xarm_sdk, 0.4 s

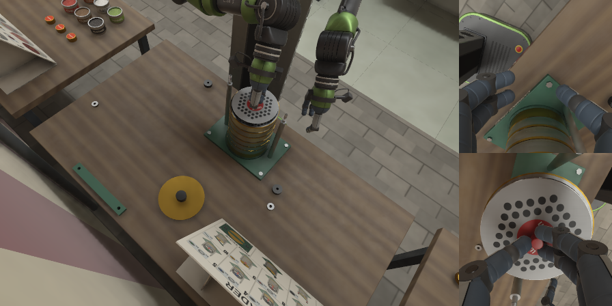R 297 75 229, 0 0 -100, -100 -9 0, 4, tips 0 -12 145, 12 8 147, -12 9 147. L 222 239 126, 0 0 -100, 96 29 0, 44, tips 0 31 145, 12 -30 146, -12 -30 146. Base. Camera 788 147 851, -45 -12 -89, -35 93 6
right.set_servo_cartesian([296.8, 75.2, 228.6, 179.8, -0.2, -85.1])
right.set_gripper_position(24)
right.move_thumb(0.0, -12.2, 145.4)
right.move_index(11.5, 8.0, 146.9)
right.move_middle(-11.5, 8.7, 146.6)
left.set_servo_cartesian([221.5, 238.6, 125.9, 180.0, 0.1, 106.9])
left.set_gripper_position(295)
left.move_thumb(0.0, 31.1, 144.9)
left.move_index(11.5, -30.1, 146.1)
left.move_middle(-11.5, -29.6, 146.2)
base.move(0.0, 0.0, 0.0)

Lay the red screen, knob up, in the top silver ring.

right.set_servo_cartesian([294.5, 75.6, 205.8, 179.1, -1.7, -85.1])
right.set_gripper_position(0)
right.move_thumb(0.0, -8.2, 143.9)
right.move_index(11.5, 3.8, 145.2)
right.move_middle(-11.5, 6.4, 145.8)
left.set_servo_cartesian([221.5, 238.8, 125.8, 180.0, 0.1, 106.9])
left.set_gripper_position(297)
left.move_thumb(0.0, 31.3, 145.0)
left.move_index(11.5, -30.2, 146.2)
left.move_middle(-11.5, -29.7, 146.2)
